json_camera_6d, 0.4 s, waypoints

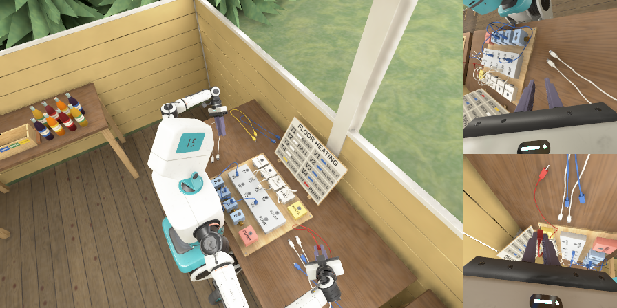R 376 407 1146, 19 -18 97, -93 29 23, 15. L -58 -125 1655, 18 95 25, -66 -7 74, 27. Base. Camera 1383, -8 -59 -80
{"right": {"position": [0.376, 0.407, 1.146], "rotation": [0.319, 0.941, 0.110, -0.928, 0.288, 0.235], "gripper": 0.015}, "left": {"position": [-0.058, -0.125, 1.655], "rotation": [-0.727, 0.300, -0.618, -0.663, -0.074, 0.745], "gripper": 0.027}, "base": [0.000, 0.000, 0.000]}

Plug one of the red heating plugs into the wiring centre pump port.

{"right": {"position": [0.323, 0.363, 1.170], "rotation": [0.474, 0.848, 0.239, -0.878, 0.434, 0.200], "gripper": 0.000}, "left": {"position": [-0.088, -0.107, 1.685], "rotation": [-0.253, 0.158, -0.955, -0.954, 0.125, 0.273], "gripper": 0.027}, "base": [0.000, 0.000, 0.000]}
